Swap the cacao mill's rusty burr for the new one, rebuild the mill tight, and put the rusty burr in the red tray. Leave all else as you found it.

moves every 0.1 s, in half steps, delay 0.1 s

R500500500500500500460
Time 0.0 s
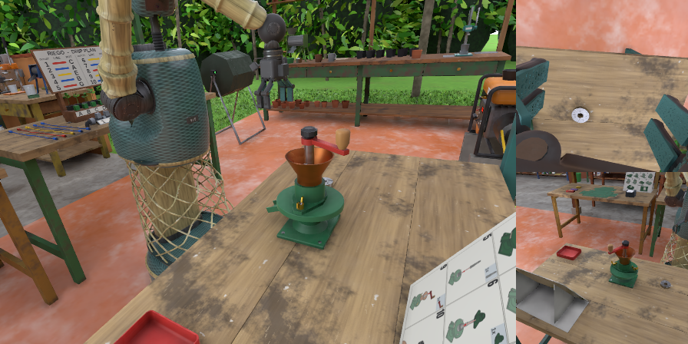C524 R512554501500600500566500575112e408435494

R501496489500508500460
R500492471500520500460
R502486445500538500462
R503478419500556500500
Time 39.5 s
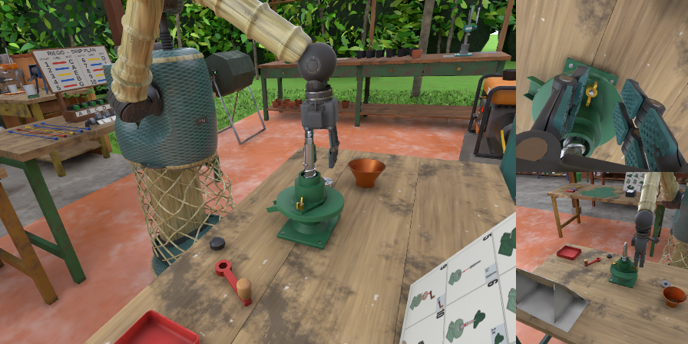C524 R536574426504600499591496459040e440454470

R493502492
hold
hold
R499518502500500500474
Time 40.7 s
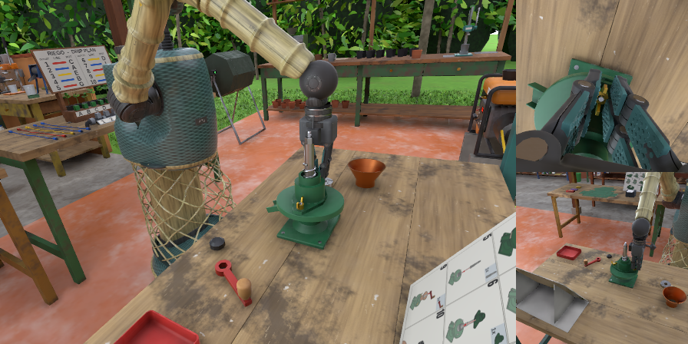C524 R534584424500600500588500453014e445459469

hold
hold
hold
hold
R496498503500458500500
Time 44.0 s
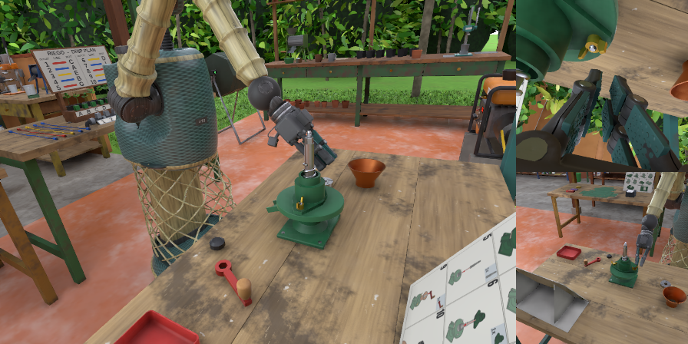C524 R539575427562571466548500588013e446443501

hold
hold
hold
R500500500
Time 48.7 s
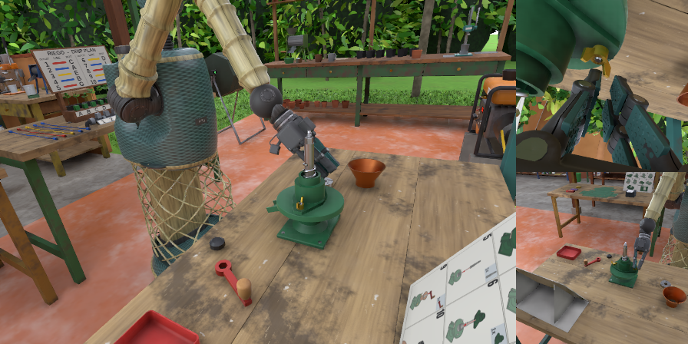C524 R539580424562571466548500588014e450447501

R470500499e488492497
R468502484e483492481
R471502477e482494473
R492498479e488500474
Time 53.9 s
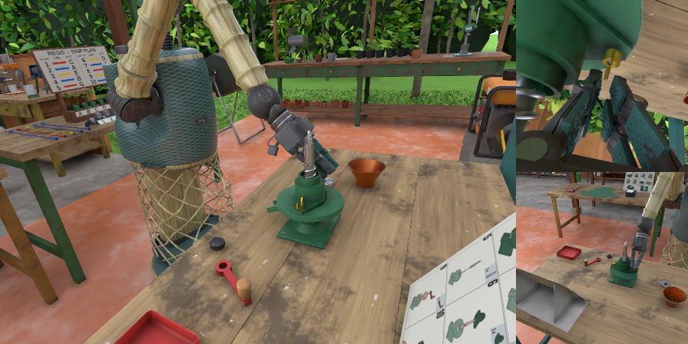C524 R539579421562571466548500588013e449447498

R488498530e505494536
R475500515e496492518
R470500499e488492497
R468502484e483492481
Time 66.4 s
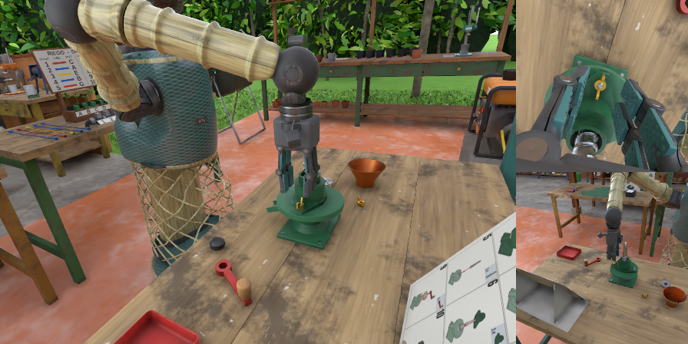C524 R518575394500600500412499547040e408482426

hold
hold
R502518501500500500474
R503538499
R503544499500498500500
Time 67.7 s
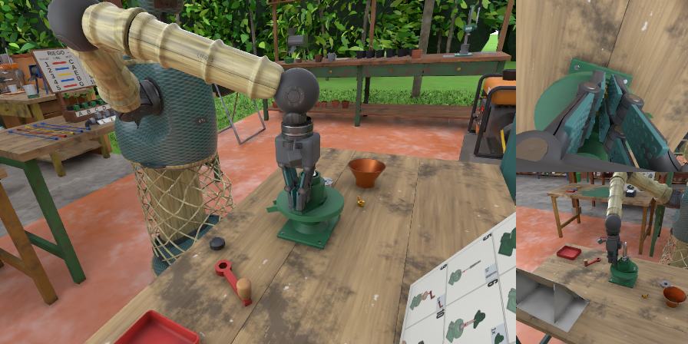C524 R518584394500600501411499547003e409486424

hold
hold
R504498500498458499500
R507498499498414499500
R507498499498400499500e489532481
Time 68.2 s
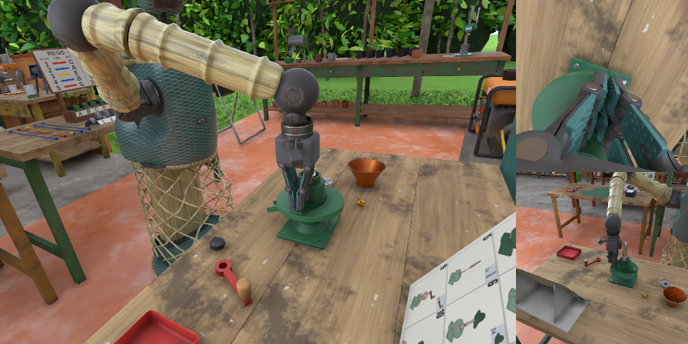C524 R519584394500600500403500526003e409488423

R506498501498406499500
R504498500498442499500
R502498501498480499500
R502498501
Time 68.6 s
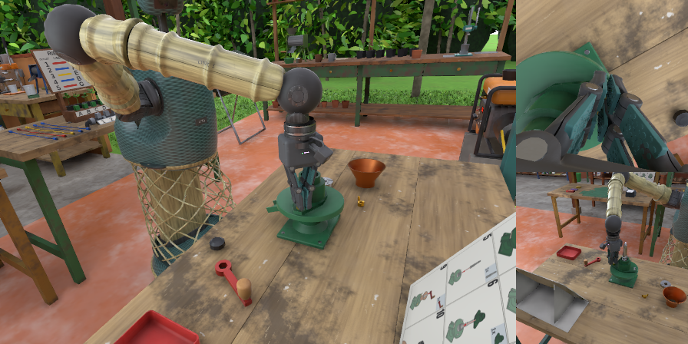C524 R520584394499600500404500473003e408492421

hold
R502498501498500499510
R502498501498500499507
hold
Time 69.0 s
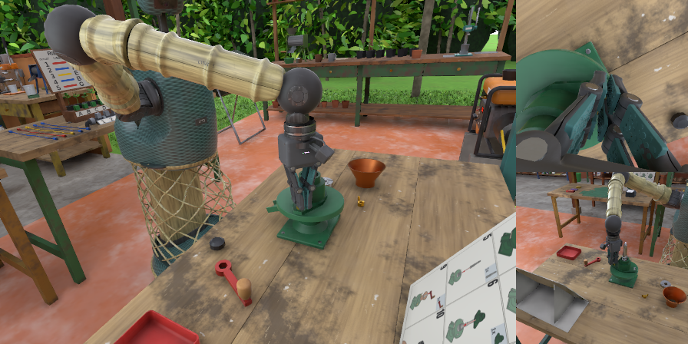C524 R520584394500600500404500471005e408492421

hold
R500496500
R498484499500502500500
R496472498501508498500
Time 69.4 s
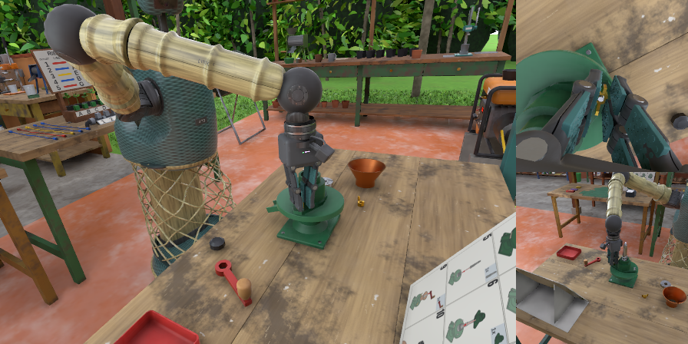C524 R520584393500600500404500471013e408492421

R496474498501532489500e472486498
R498484499501560480500e459482498
R498492499500578473500e454474503
R499494502500586471500e454466507
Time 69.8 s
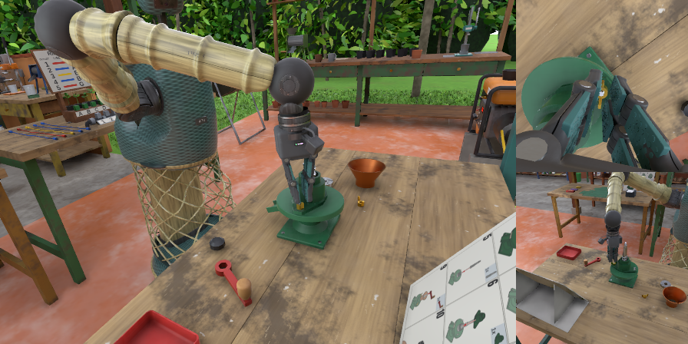C524 R519579393508600499400507496013e402488421

R499492502503586470500
R499492502507584468500
R497494501511578468500
R497494501515574469500
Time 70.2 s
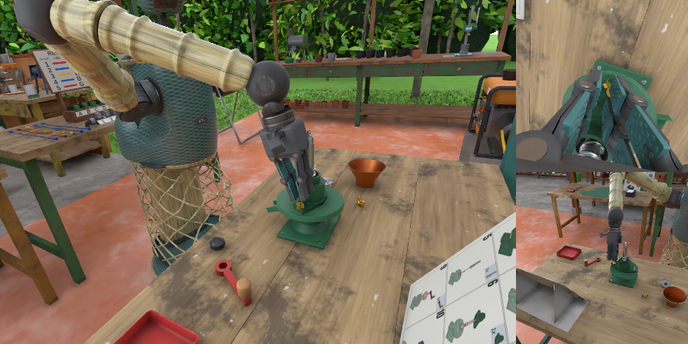C524 R519578393527596490422528556013e394480424

R499496502516572468500e483460525
R499494502518568467500
R496494500522566464500
R495494496524566463500
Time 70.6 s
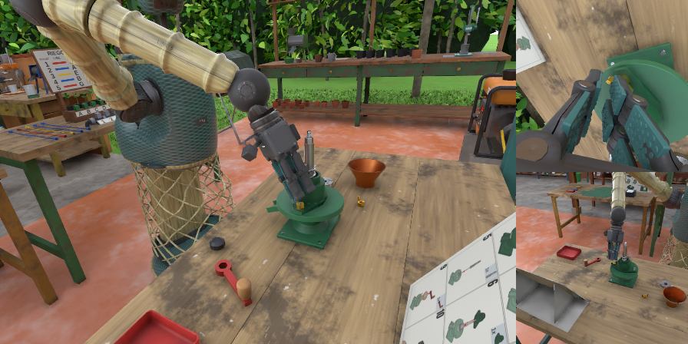C524 R519577393542589482472532590013e390471429

R495496496524558465500
R497496496521552466500
R495498496520548467500
R495496496517542468500
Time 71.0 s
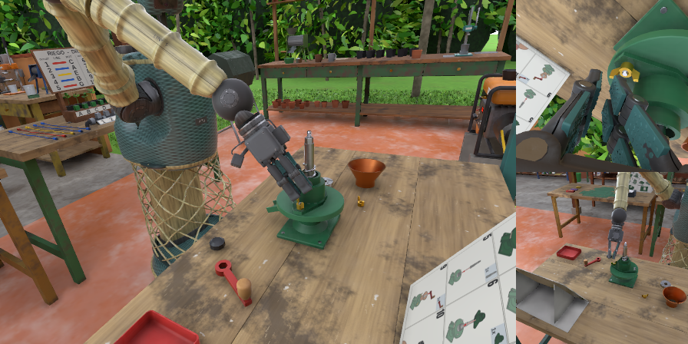C524 R518576392556579474522516596013e396458441

R496496494513536473500
R498496495507520486500
R499498497
hold
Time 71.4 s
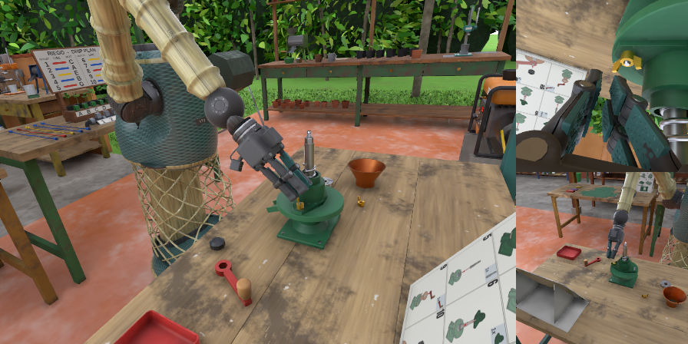C524 R517575391562571467547500588013e411448458

hold
hold
hold
R500500500
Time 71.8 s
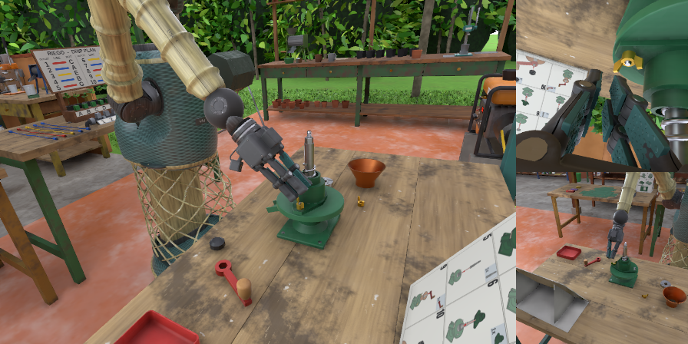C524 R517575390562571467547500588013e412448458

hold
hold
R501498503
hold
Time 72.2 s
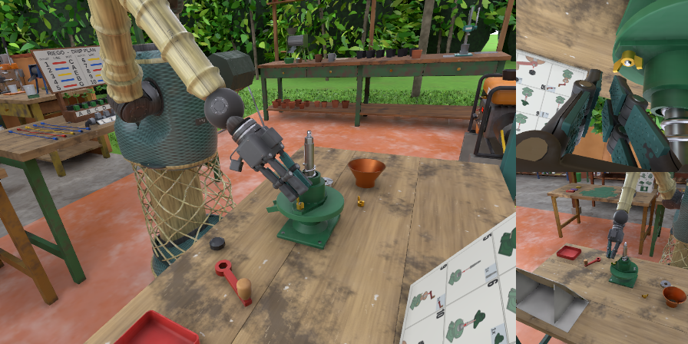C524 R517575390562571467547500588013e412448458

hold
R500512500
R498530499
R509530500
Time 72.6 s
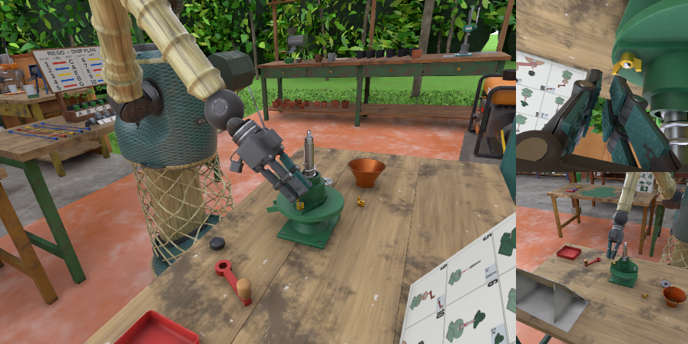C524 R517577390562571467547500588013e413448458

R526514501
R534502512
R533500523
R520500523
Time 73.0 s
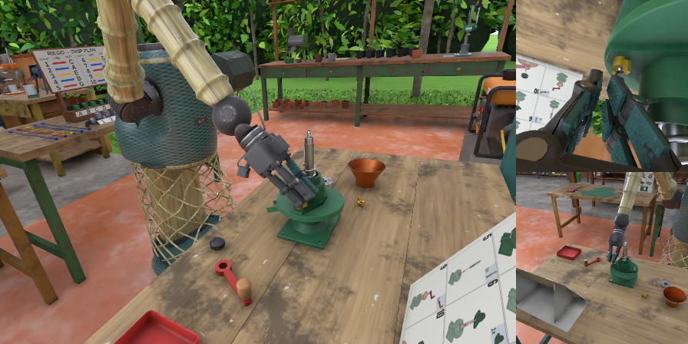C524 R521580392562571467547500588012e419450459

R497502516
R475500510
R466498510
R469498501
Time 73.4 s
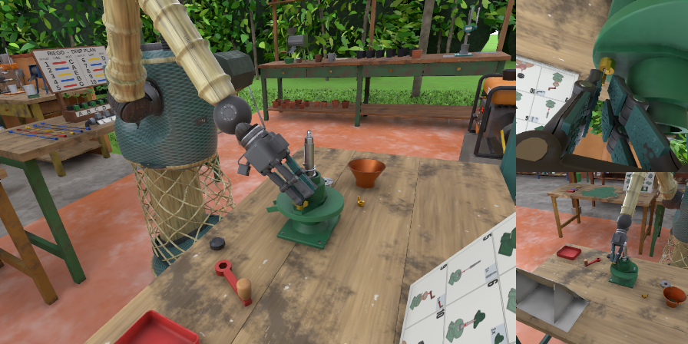C524 R519580396562571467547500588013e422448464

R473500483
R487500467
R504500464
R520500476
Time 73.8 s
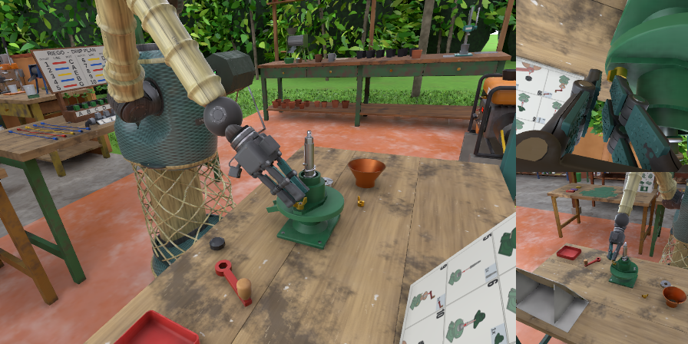C524 R516580392563571467547500588014e417448460

R531500495
R533502509
R535502524
R524502525e550490544
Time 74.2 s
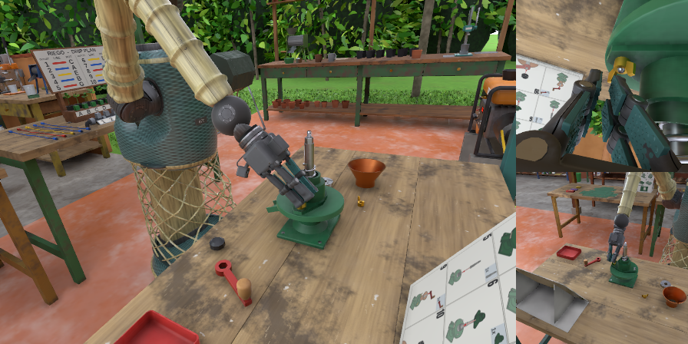C524 R521580392562571467547499588012e418450458

R497502516e529488536
R474500512e505486522
R466498510e492486516
R470498499e482492500
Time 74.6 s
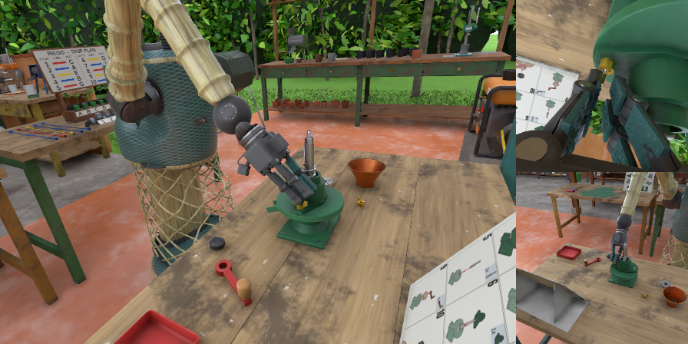C524 R518580396562571467547500588013e423447466

R475500483e470500479
R486500469e470508466
R502500463e476518462
R520500476e494516475
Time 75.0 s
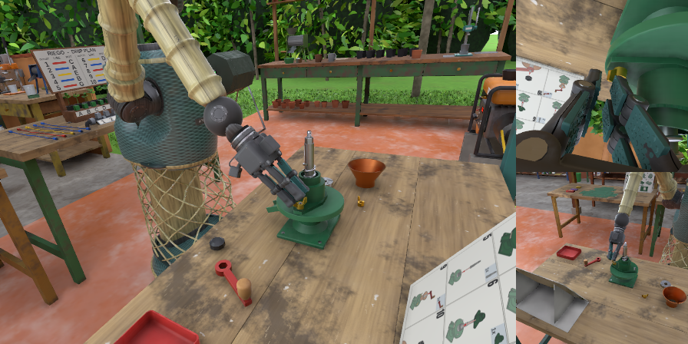C524 R516580392563571467547500588014e419448462

R531502495e519510498
R533502509e539502521
R538502523e550498535
R524502525e541494535
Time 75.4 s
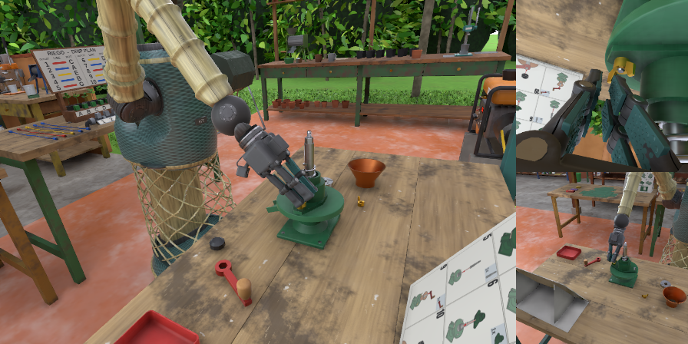C524 R521580392562571467547499588012e419450459

R497504516e520490527
R474500512e500488518
R466498510e490484515
R470498499e482490500
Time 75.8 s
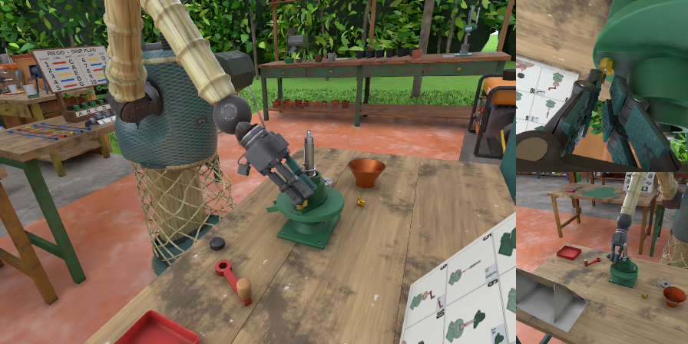C524 R519580395562571467547500588013e423448465

R473500483e470500479
R486500469e467510467
R502500463e474518461
R520500476e495516473
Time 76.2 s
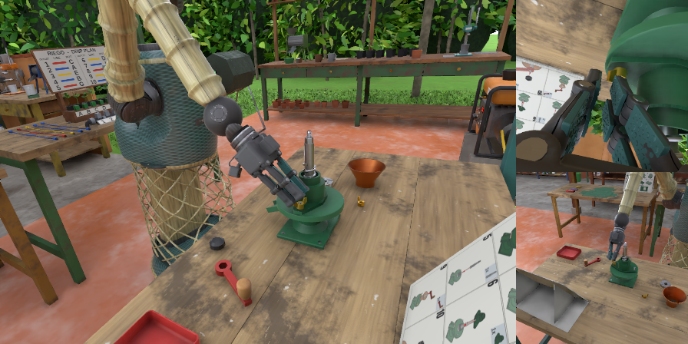C524 R516580392563571467547500588014e418448462

R531500495e519510498
R535502510e539502521
R536502522e548498534
R522502524e541494535
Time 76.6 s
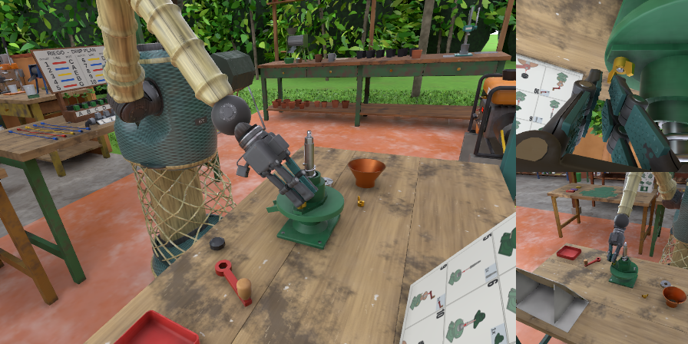C524 R521580392562571467547499588012e419450459

R497502516e520490527
R484500510e504490515
Re499494506
hold
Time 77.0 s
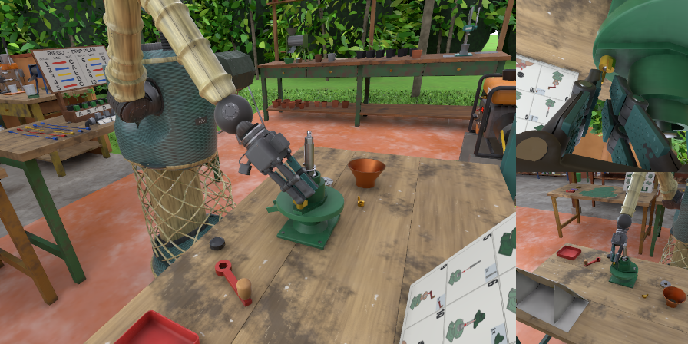C524 R521580395562571467547500588013e424448465

hold
hold
hold
R500498500
